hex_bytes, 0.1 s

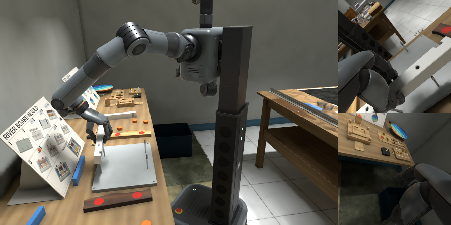R 105 394 1766, 0 100 0, -86 0 50, 96, tips 17 -13 122, 29 106 123, 6 107 125, -18 107 121. L -294 456 887, 0 100 1, -99 0 -11, 20, tips 18 -27 123, 25 -64 125, 6 -63 124, -14 -61 121. Base. Camera 590, -1 36 93, 100 2 0

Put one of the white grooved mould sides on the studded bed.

8008008008008008000008008008008008008008008008008008008008158028308007F480CF3A800800800800800800800800800800800800800800800
